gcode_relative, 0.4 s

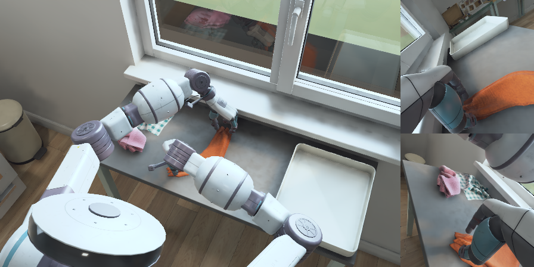R 644 166 34, -1 -1 -100, 79 61 -1, 20, tips 22 29 153, 22 86 156, 9 54 90. L 887 56 35, 0 -1 -100, -9 100 -1, 26, tips 21 -25 153, 22 -88 156, 9 -54 88. Base. Camera -31 -322 1315, 53 29 -80, 42 -91 -4

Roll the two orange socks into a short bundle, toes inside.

T1 G91 G1 X1.0 Y0.1 Z11.5 A0.0 B0.0 C0.0 S31.3
T1 M100 (thumb) 0.2 1.9 -0.1
T1 M100 (index) 0.4 -1.0 0.1
T1 M100 (middle) 0.1 -0.1 1.4
T2 G91 G1 X0.7 Y-0.2 Z11.8 A0.0 B0.0 C0.0 S37.0
T2 M100 (thumb) -0.7 -1.2 0.2
T2 M100 (index) -0.4 -0.4 -0.9
T2 M100 (middle) 0.0 -0.1 1.0
